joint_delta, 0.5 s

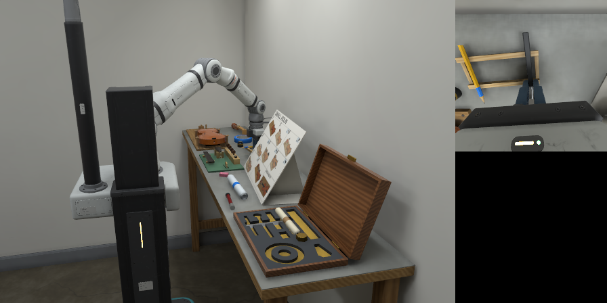R joints 55 57 70 0 53 28, 450 -546 26, 0 1 -100, -99 -13 0, 9. Torso joints 551. Base. Camera -1338 -75 582, 94 -17 -29, -18 -98 -1

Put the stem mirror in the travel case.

R497404565498528516491 B500500500
